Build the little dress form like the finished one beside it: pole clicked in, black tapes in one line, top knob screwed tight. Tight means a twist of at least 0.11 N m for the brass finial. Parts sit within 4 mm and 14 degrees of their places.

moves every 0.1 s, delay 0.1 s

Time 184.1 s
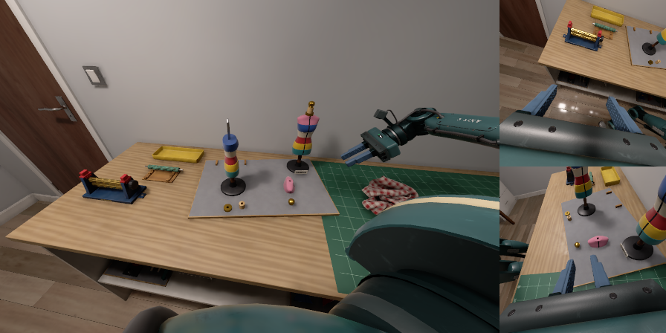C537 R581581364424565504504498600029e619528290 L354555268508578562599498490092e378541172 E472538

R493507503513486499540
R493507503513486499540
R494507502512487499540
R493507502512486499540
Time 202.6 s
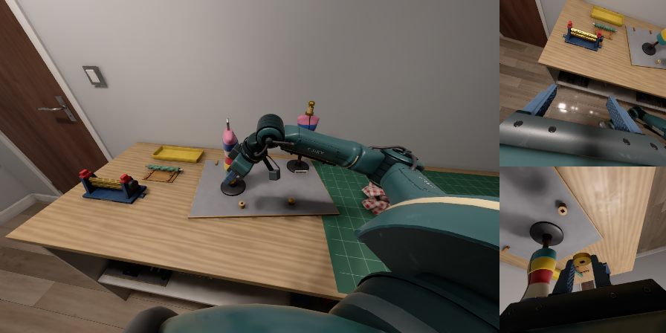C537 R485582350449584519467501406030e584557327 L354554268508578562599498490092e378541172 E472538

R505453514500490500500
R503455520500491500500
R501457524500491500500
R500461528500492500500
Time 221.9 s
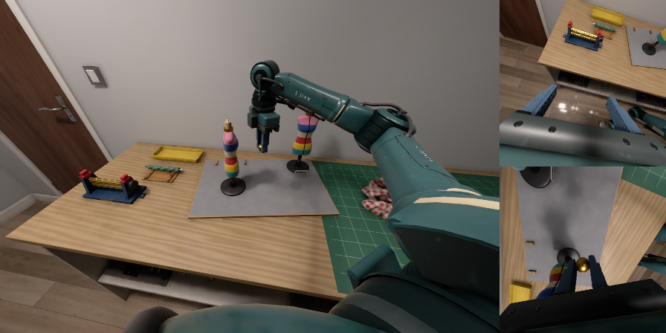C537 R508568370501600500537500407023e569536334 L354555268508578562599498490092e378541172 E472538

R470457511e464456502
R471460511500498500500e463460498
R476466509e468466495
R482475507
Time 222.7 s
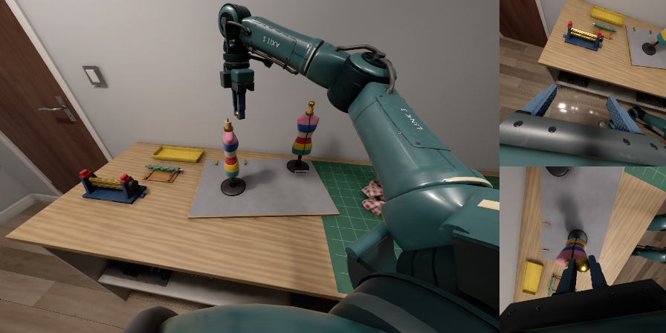C537 R493547376500600501540500408023e550516333 L354555268508578562599498490092e378541172 E472538

R494500503
R489500506
R490501506
R493501504
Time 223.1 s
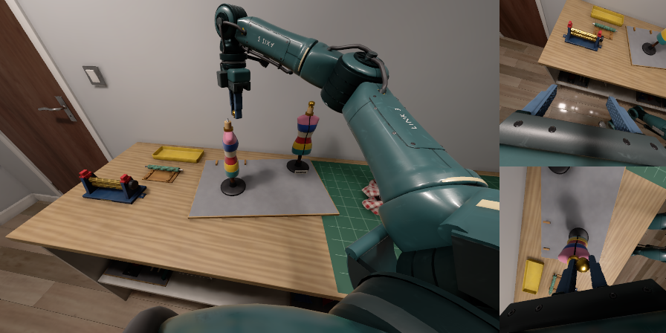C537 R490547377500600500540500408023e547516333 L354555268508578562599498490092e378541172 E472538

R492501505500501500500
R488501506
R488502506
R490503505
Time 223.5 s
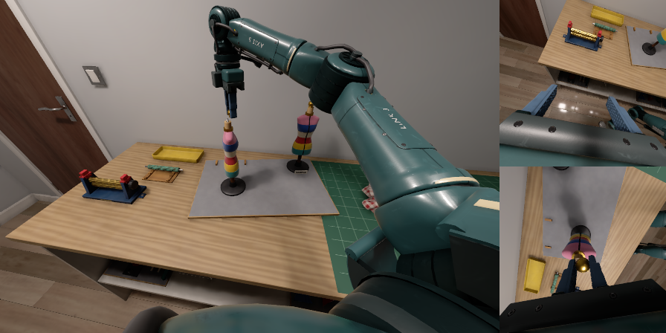C537 R486547380501600500539500408023e541516333 L354555268508578562599498490092e378541172 E472538

R493502504501501501500
R496502503
R498503501
R499505500
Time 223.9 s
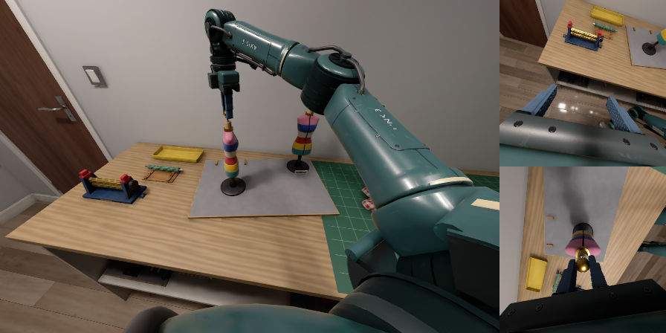C537 R484549381500600501538501408023e537516332 L354555268508578562599498490092e378541172 E472538

R500507500
R501507500
R501505500
hold
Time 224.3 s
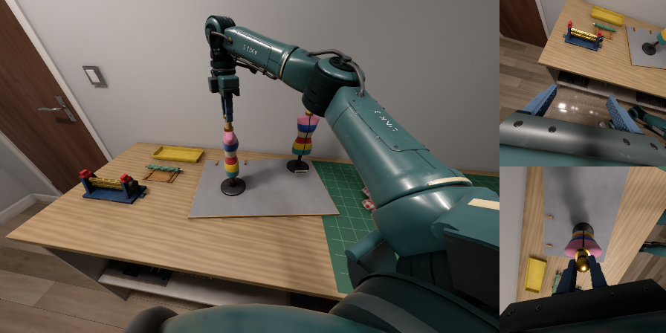C537 R484551381500600501539501408023e538517333 L354555268508578562599498490092e378541172 E472538

hold
R501502500499522500500 L512503508502505500460
R500502500499544500500 L525506516503510501460
R501502500500553500500 L536509522504514501460
R501502500500554500500 L542510526505516501500
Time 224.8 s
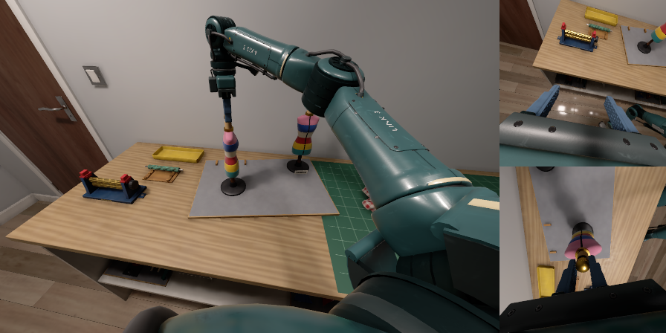C537 R484551381500600501499501400023e538517333 L361556273513576563598499480075e378540173 E472538

R501502500499554500500 L546511528506517501500
R501502501499554500500 L546511528506518501500
R501502500500554500500 L546511528506518501500
R501502500500554499500 L546511528506518501500
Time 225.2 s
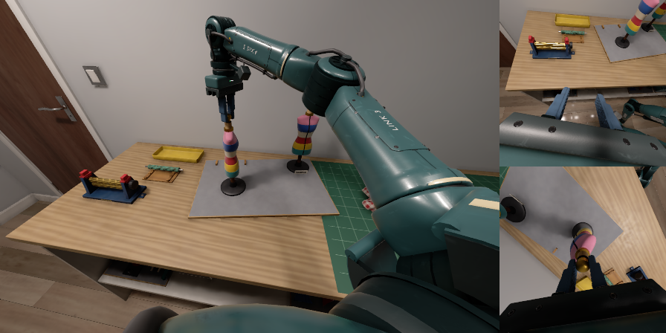C537 R484551381500600501435500424023e538517333 L378560283527572564591503459049e376537176 E472538

R501502501499555500500 L547511527506518501500e493487524
R501502501500555500500 L546512525506517501500e494484527
R501502501500554500500 L547512524507515499500e495487528
R501502501500554500500 L547512524507513496500e495493531
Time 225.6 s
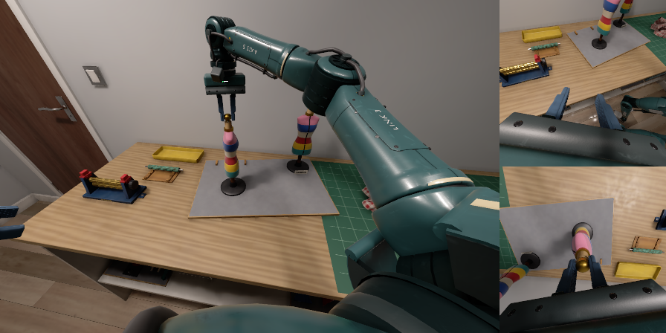C537 R483551381500600501400500504023e538516333 L401566296544566561575510435049e372530190 E472538

R501502500499555500500 L548513524507512493500
R501502501499555500500 L549513523508512492500
R502502501500554500500 L549514522508511493500
R502502500500554499500 L548514522508511493500
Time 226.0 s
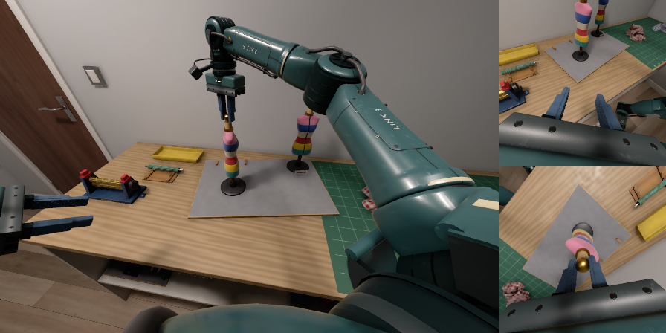C537 R483551381500600501427499568023e538516333 L419571305559556558564511424049e371531201 E472538

R502502501499554500500 L547514523508510492500
R501502501499554500500 L545515524507508492500e503522540
R501502500500554500500e499500501 L544516526506504491500e506526540
R501502500500551499500e501496498 L543517528506500490500e508533538
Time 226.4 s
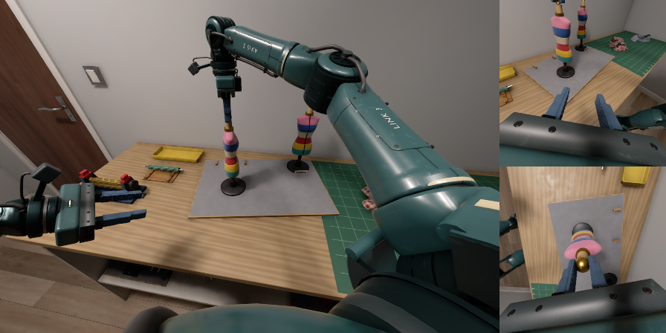C537 R484551381500600501507499600023e538515332 L442578317574541554553514417049e372541223 E472538

R502502500499532500500 L541517530506498489500e513539535
R501502500500512500500 L539518531506498490500e518545533
L536519533504496491500e522543532
L533520536502492492500e525538531
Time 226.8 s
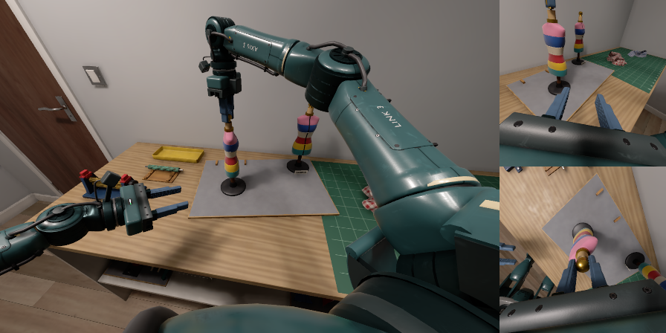C537 R483551381500600501544499590023e538514332 L459586330578525558557512419049e379559238 E472538

L530522538500489494500
L526523540498486496500
L521524540496485497500
L517524537495485498500
